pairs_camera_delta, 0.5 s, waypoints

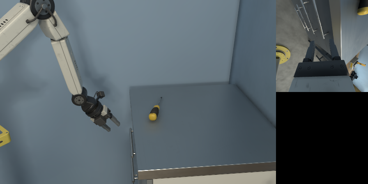R -101 134 1100, 58 64 50, 81 -49 -32, 38. Camera 1464, -2 -90 -44

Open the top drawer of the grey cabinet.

position x=+51 y=+59 z=+78 rotation rx=-2.2 ry=-6.7 rz=-2.7
